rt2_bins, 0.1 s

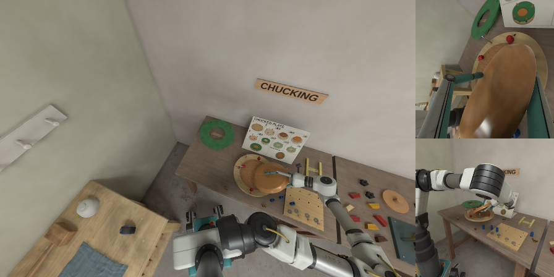R 292 -442 125, 49 68 -54, -31 -44 -84, 49, tips 0 -10 200, 36 21 200, -36 21 199. Base. Head -10 58. Camera 84 -24 1007, 52 -9 -85, -17 -98 -1

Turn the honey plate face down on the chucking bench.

0 128 128 128 128 128 128 189 128 126 127 127 127 127 130 127 128 128 128 128 128 128
